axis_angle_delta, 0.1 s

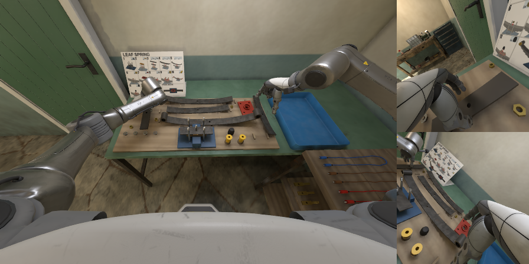R 573 -300 274, 0 0 -100, 94 34 0, 68, tips 9 -7 134, 16 107 136, 7 47 80, -10 43 72. L 742 347 61, 11 -1 -99, 5 -100 1, 59, tips 13 -13 134, 25 -89 136, 7 -89 135, -11 -44 72. Base. Head 0 55. Camera 129 -1 687, 57 0 -82, 0 -100 0

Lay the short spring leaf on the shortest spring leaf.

right position: 0.0 0.0 0.0; gripper: 6.8; thumb: 0.0 0.0 -0.1; index: 0.0 0.2 -0.1; middle: -0.1 0.0 0.0; ring: 0.0 0.1 0.0
left position: 0.0 -0.1 -0.8; gripper: 5.9; thumb: 0.0 0.0 0.0; index: 0.0 0.0 0.0; middle: 0.0 0.0 0.0; ring: 0.0 0.1 0.0
base: 0.0 0.0 0.0
